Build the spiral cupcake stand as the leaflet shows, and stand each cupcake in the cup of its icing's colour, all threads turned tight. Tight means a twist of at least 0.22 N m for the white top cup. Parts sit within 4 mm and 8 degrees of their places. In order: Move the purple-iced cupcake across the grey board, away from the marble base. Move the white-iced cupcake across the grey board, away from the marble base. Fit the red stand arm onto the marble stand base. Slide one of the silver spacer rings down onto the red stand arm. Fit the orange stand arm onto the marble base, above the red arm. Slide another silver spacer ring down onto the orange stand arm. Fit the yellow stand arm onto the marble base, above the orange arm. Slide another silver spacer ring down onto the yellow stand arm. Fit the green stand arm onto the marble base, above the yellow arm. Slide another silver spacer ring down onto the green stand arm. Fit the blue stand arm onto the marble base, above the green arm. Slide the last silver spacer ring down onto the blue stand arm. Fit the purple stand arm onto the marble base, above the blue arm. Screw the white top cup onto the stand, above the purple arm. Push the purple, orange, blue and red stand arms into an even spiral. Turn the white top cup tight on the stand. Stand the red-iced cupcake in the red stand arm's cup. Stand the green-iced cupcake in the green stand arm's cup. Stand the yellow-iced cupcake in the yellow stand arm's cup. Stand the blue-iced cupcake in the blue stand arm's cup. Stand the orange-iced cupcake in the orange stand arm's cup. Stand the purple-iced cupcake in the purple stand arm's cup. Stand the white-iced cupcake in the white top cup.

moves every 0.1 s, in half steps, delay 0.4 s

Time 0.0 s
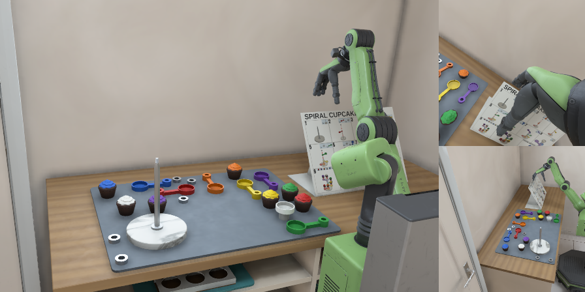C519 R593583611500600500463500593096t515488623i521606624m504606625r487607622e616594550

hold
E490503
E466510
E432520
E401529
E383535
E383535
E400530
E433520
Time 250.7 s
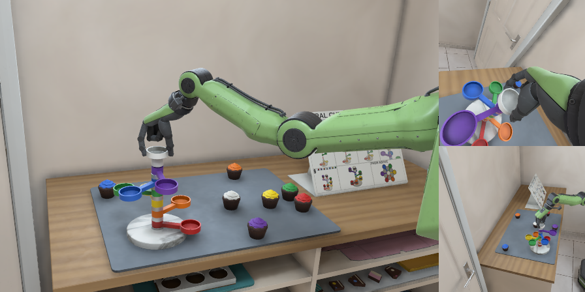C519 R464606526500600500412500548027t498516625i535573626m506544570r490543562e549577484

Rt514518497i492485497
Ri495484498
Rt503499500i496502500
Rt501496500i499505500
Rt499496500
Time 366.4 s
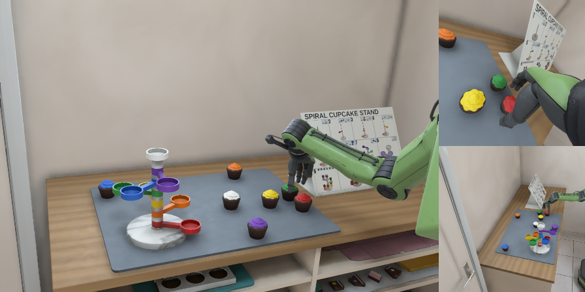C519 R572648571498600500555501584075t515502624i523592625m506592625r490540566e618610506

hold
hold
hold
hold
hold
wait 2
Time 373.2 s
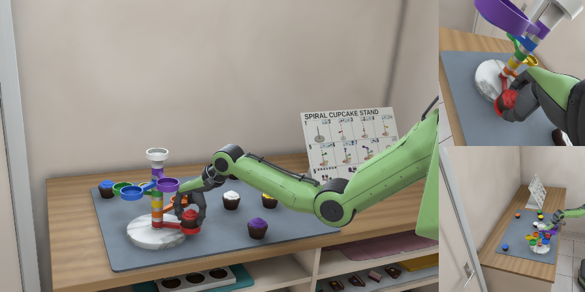C519 R487653523500600500417500556044t515515624i524574626m506574626r490542559e572614476

Rt500488500i500515500m500515500r500499504
Rt500491500r500499505
Rr500499504
hold
R503490503501502501500r500500502
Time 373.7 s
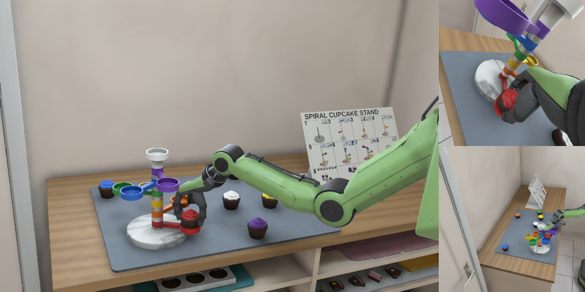C519 R487653523500600500417500556058t515509624i524582626m506582626r490541560e572614476

R507470510501506504500r500500501
R517450523501512507500
R531434534503516509500
R545432543503522509500
R556440552503526509500
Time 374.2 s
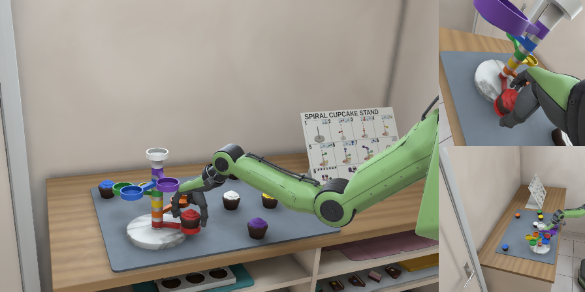C519 R488650524498600500418498557075t515502624i524592626m506592626r490540566e573614477

R564454560503528506500
R571470567501532501500
R573484572499532499500
R573498572497532497500
R571506573497532497500
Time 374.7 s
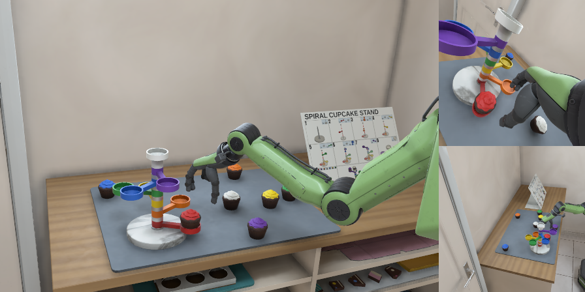C519 R498635534491600504430491571075t515502624i524592626m506592626r490540566e582616484

R574512573499534496500
R574516573499534496500
R576520572499532496500
R576522569499532496500
R577522567499534496500
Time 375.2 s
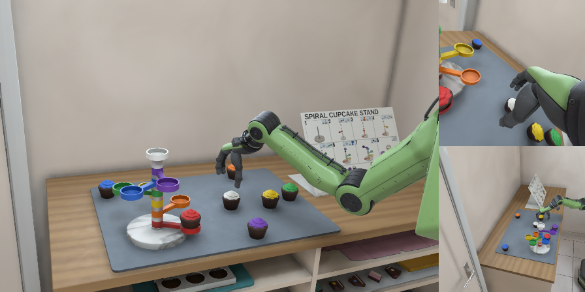C519 R517633554494600505455493589075t515502624i524592626m506592626r490540566e593613496

R580522565497534497500
R580524562497534497500
R581526557497536497500
R580524553499536499500
R579524546499534499500
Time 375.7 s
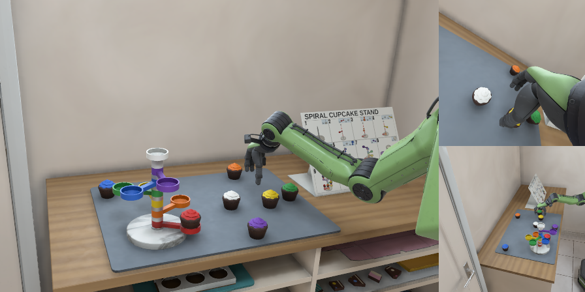C519 R538639572499600504485496599075t515502624i524592626m506592626r490540566e602609504

R575524539497534500500
R563522530499532501500
R548518520499524501500
R530512510500514500500
R514502503500506500500
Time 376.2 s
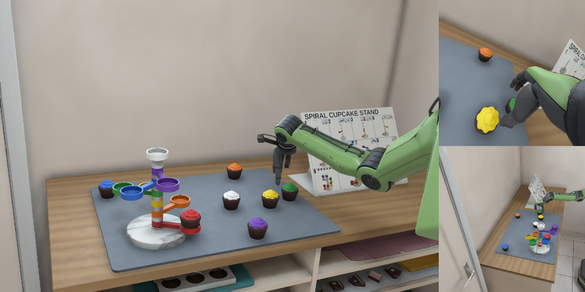C519 R559647587501600501518499598075t515502624i524592626m506592626r490540566e608605510

R504500499
hold
hold
hold
hold
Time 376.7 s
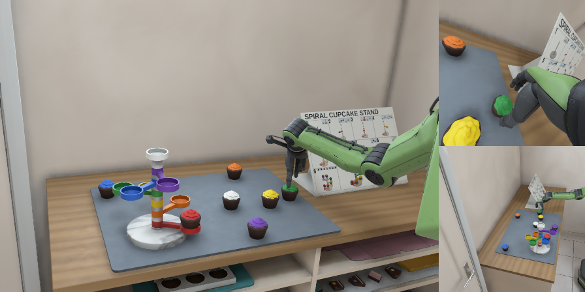C519 R568650591500600500533500594075t515502624i524592626m506592626r490540566e610604511

hold
R499514499500496500500t500505500i500496500m500495500
R497532497500492500500
R499542499500492500500t500505500
R500540500500492500500t500504500i500496500m500495500
R500530500500492500500t500504500i500496500m500495500
R499520499500494500500t500504500i500496500m500495500
R499512499t500504500i500496500m500494500
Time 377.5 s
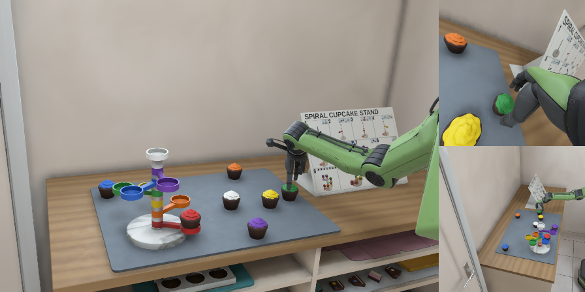C519 R568655590500600500530500595068t515506624i524589626m506588626r490540566e610605510

Rt500504500i500496500m500494500
R500500500t500504500i500496500m500494500
Rt500504500i500495500m500499500
Rt500499500i500495500m500500499
Ri500495500
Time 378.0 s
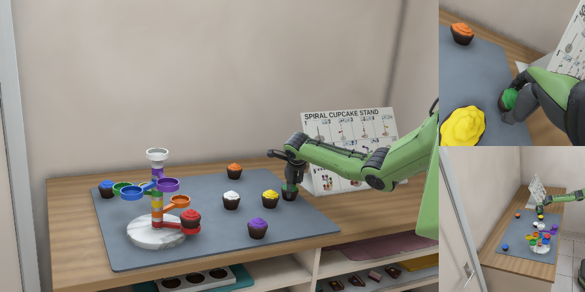C519 R568661590500600500525500597056t515511624i524583626m506580626r490540566e609606509

R500500500t500501500i500499500m500499500
Rt500507500i500499500m500497500r500500499
R500496500t500509499i500499499m500496499r500500497
R499476504500502500500i500498499m500496499
R498450510500506500500i499496499r500500497
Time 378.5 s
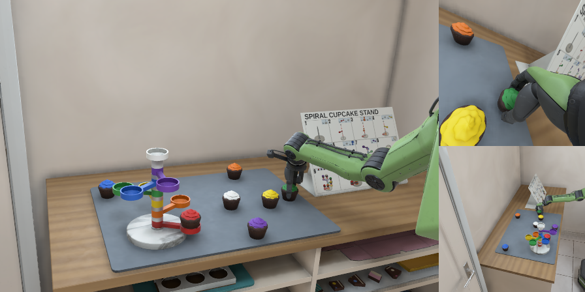C519 R568661590500600500525500597052t515511624i524577626m506579625r490540566e609606509

R497426514500510500500m500496499r500500497
R497410517500510500500
R500400517500510500500t501505500i500497500r500501498
R501400516500510500500
R503402511500508500500
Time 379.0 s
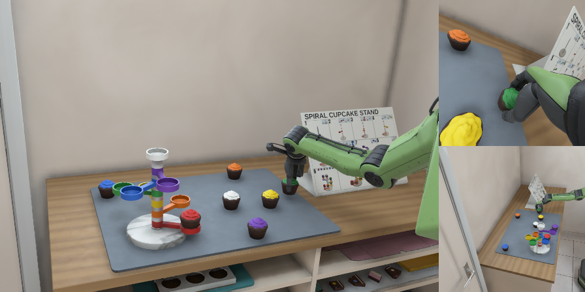C519 R567652592500600500529500596048t515514624i523577625m506578625r490540562e608603511

R504406510501508501500
R506424506501506501500
R504444504501504501500
R501472501t500506500i500497500m500496500r500501499
R500490500
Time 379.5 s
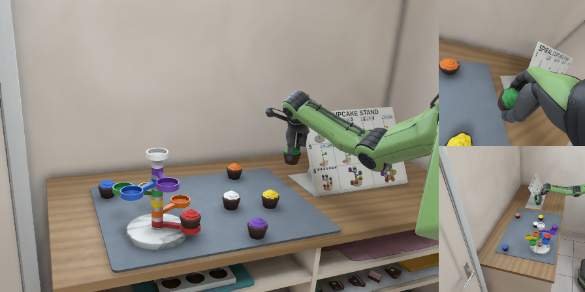C519 R567625596500600500538500593047t515515624i524576625m506577625r490541560e606594518

hold
hold
B500500501
B502500507
B506500518
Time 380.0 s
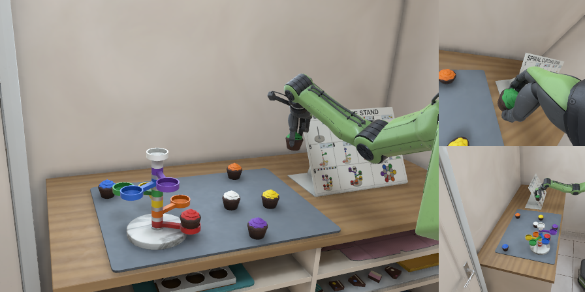C519 R568618597499600501539500592046t515515625i524575625m506576625r490542559e606591519

B510500532
R492502500 B514501544
B518501554
R495500497 B520501560
R498498497 B522501566
R501498497500500500500 B523501571
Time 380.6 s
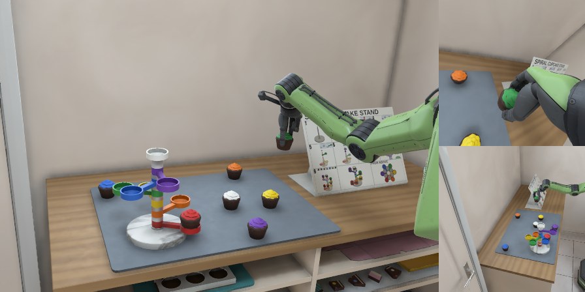C519 R551618594498600501532500595045t515515625i524575625m506576625r490542559e591591519

B523502574
B523502574
R498498496 B522501569
B520501562
B517501556
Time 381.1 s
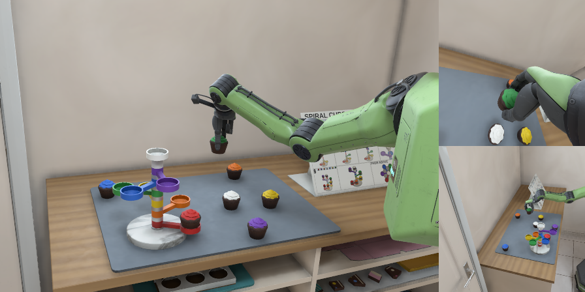C519 R493618576498600500508500600045t515516625i524575625m506576625r490542559e549591513

R502498501 B514501548
R502498502 B511501536
B507501523
hold
R505498503
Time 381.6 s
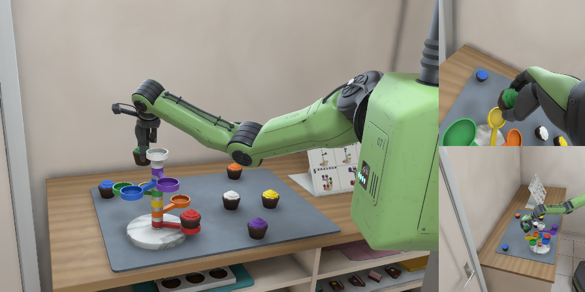C519 R444618545498600500483500599045t515516625i524575625m506576625r490542559e516591499

hold
hold
hold
R511508480500504498500t499505499 B500500500
R527516465500506498500
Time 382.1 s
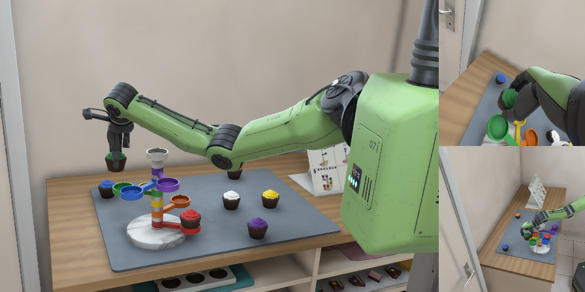C519 R435618538499600500478500598045t515516625i524575625m506576625r490542559e511591496

R530518461500508498500t499506499i500496499m500496499
R525516464500508500500
R512510476
hold
hold
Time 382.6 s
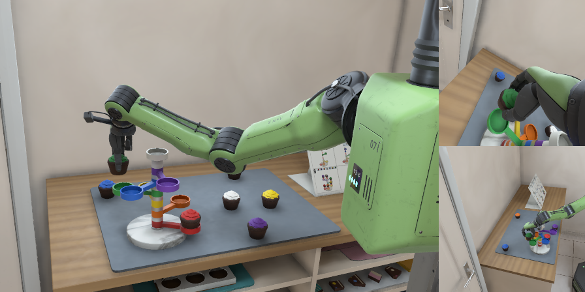C519 R438620533500600500481499598045t515516624i524575625m506576625r490542559e514595496

hold
hold
Rt501507499i500498500
hold
hold
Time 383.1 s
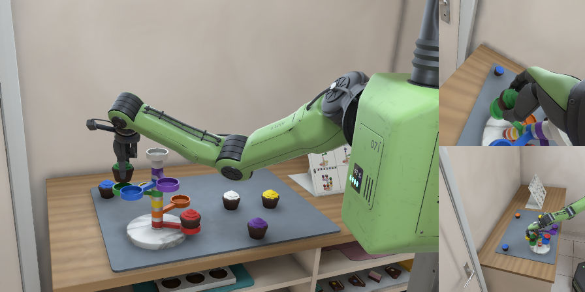C519 R440622529499600500484500599044t514516624i524574625m507575625r490542559e515597496

R502512500500500498500
R502526500
R500530500
R500526500t501505500i499497500
R500518500500498500500
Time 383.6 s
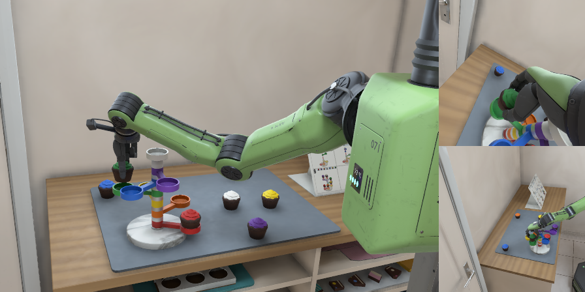C519 R441623529500600500484500599043t515517624i524574625m507575625r490542559e515597495

R500512498
R500506498
hold
R500500500
hold
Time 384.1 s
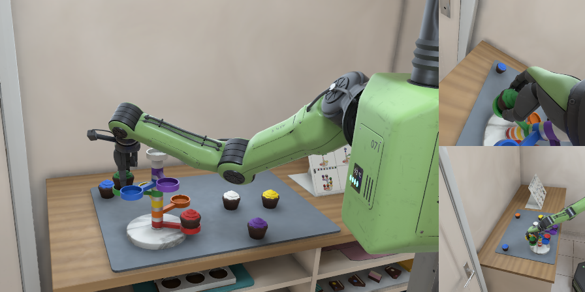C519 R441629529500600500483500599044t515516624i524574625m507575625r490542559e517599495

hold
Rt501505500i500498500m500498500
Rt500502500i500499500m500499500
Rt500499500i500501500m500501500
Rt500498500i500502500m500502500
Rt500496500i500504500m500504500
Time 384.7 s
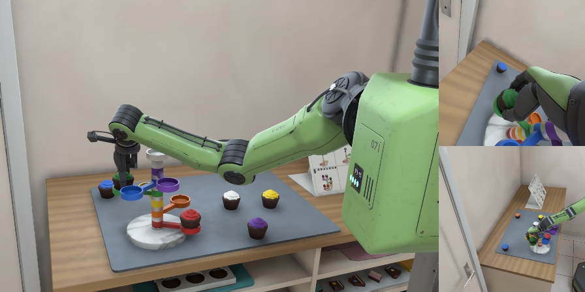C519 R440629529500600500483500599045t515515625i524575626m507575626r490542559e517599495

Rt500495500i500505500m500504500
Rt500489500i500513500m500512500r500499503
Rt500489500i500514500m500513500r500499505
Rt500492500r500499505
Rr500499504
R502498500
R508494501501496492500
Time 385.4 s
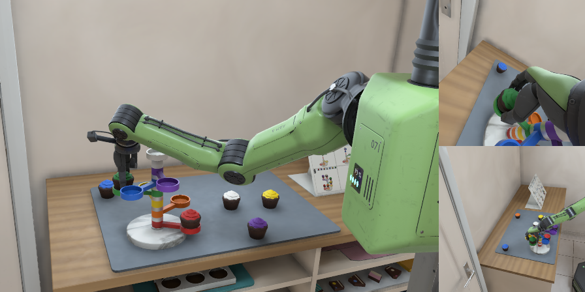C519 R440629529500600500483500599067t515505625i524587626m507587626r490541562e517599495

R514488502500492484500r500500501
R517480505497492480500
R522476511494494477500
R524472523490504477500
R525470531485514480500
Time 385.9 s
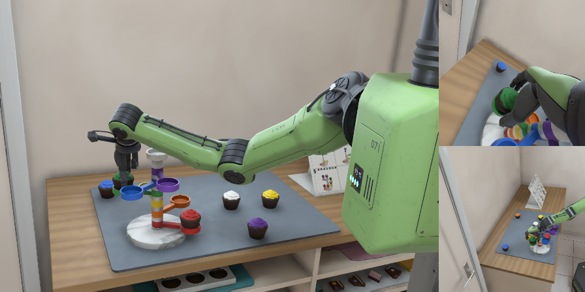C519 R442628529506600500480501598076t515502625i524592626m507592626r490540566e516599495

R523474531486526488500
R519482529489532496500
R517490530494536503500
R517494530497538505500
R519498529501538506500
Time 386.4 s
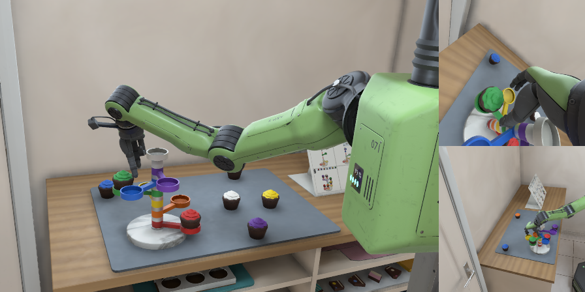C519 R449621535523597488490515598076t515502625i524592626m507592626r490540566e510589496

R519500529505536507500
R521502531509536509500
R521500531511534508500
R520500525511526506500
R515500518509518505500
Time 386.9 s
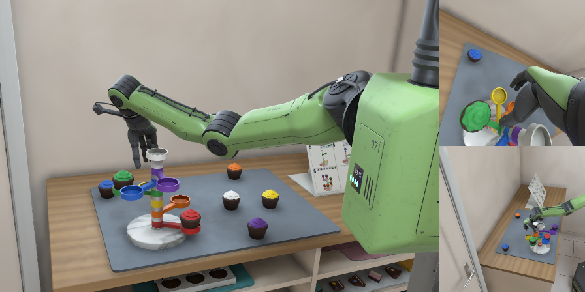C519 R453620543513597480523517596076t515502625i524592626m507592626r490540566e508583499

R507500509507510503500
hold
hold
hold
B497500496
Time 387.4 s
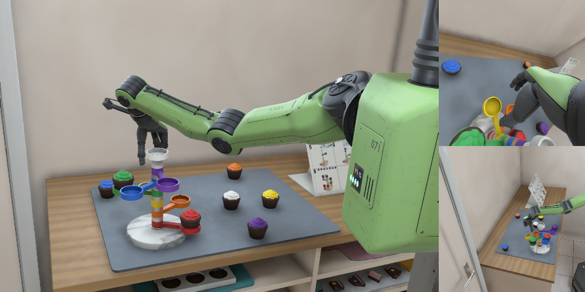C519 R457620549503599487543511590076t515502625i524592626m507592626r490540566e511583501

B489500483
B477501465
R509496505 B466501450
R514494507 B459502442
B457502438
B459502439
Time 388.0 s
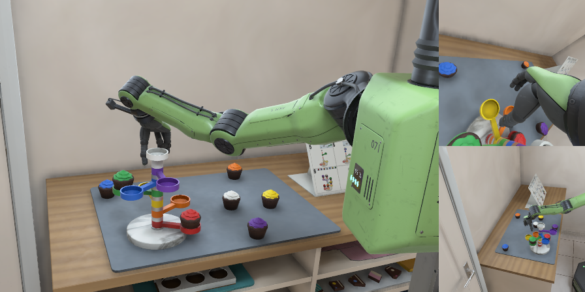C519 R464620553503599487546510588076t515501625i524592626m507592626r490540566e521584506

B465502448
B473501460
B485500478
R494502496
R488504495
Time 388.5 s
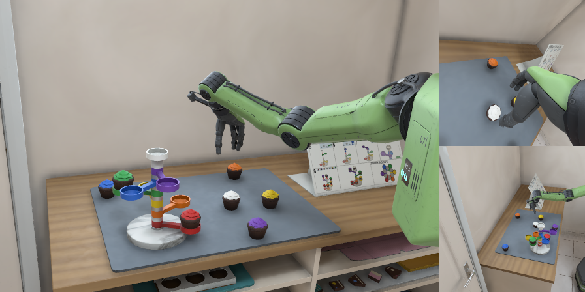C519 R524620578500599486564511576076t515502625i524592626m507592626r490540566e567583519

hold
hold
hold
hold
hold
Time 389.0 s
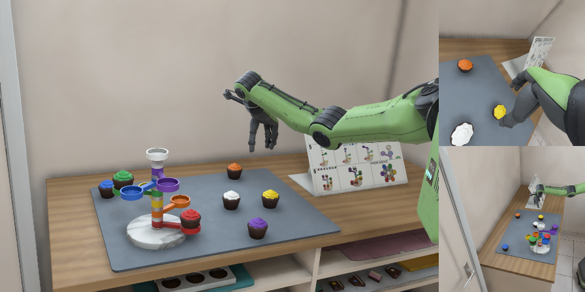C519 R537620582499599486568511572076t515502625i524592626m507592626r490540566e575584520

hold
hold
hold
R507514496502510499500
R513530491504520498500
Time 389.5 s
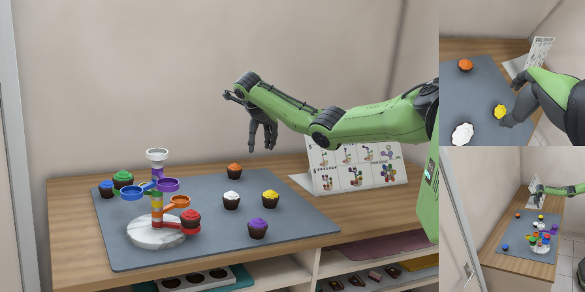C519 R538620582499599486568511572076t515502625i524592626m507592626r490540566e575584520

R518546486503528496500
R523554484503534496500
R525560483504536496500
R527562482507536496500
R527566482509536495500
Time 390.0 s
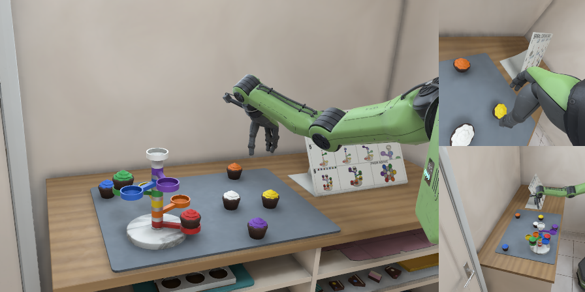C519 R540624581498599488575509565076t515502625i524592626m507592626r490540566e575586519

R525566483512534496500
R521560487510528497500
R514548493509520500500
R509526495506510499500
hold
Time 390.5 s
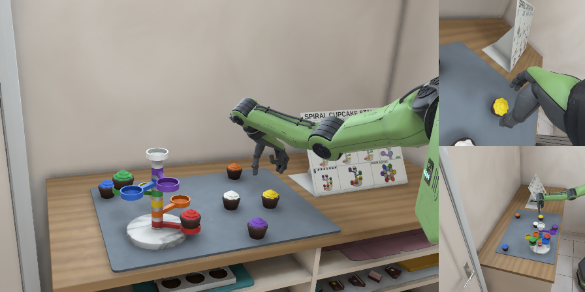C519 R547642577500600495593502537076t515502625i524592626m507592626r490540566e575591516

R500498500500500500500
hold
hold
hold
hold
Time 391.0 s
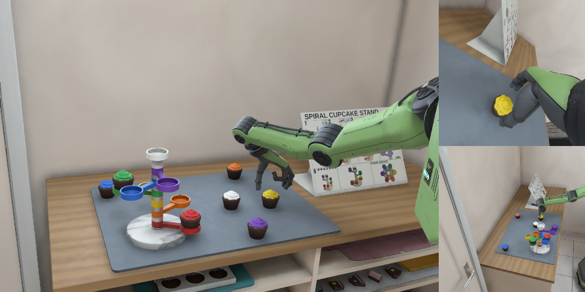C519 R550650575500600500597500525076t515502625i524592626m507592626r490540566e575593514

hold
R499516498500492500500t500503500i500497500m500496500
R497534499500482500500t500504500i500496500m500495500
R499542498500478500500
R500540500500478500500t500504500i500496500m500495500
R500530500500482500500t500504500i500496500m500495500
R500520500500488500500i500496500m500495500
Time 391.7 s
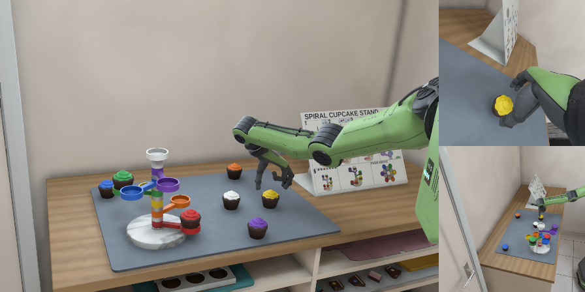C519 R550652575500600500596500529073t515503625i524591626m507590626r490540566e576595514

R500512500t500504500i500496500m500495500
R497504499500498500500t500504500i500496500m500495500
R497500499t500504500i500496500m500495500
Rt500504500i500495500m500494500
Rt500499500i500495500m500499500
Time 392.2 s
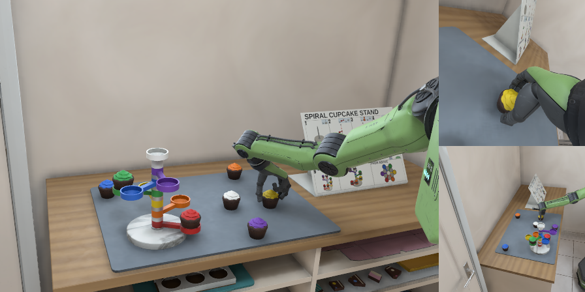C519 R550661575500600500590500544061t515508625i524585626m507582626r490540566e578599512

Ri500495500
R500500500i500494500
Ri500494500
Rt500502500i500499500m500498500
Rt500508499i500499499m500496499r500500498
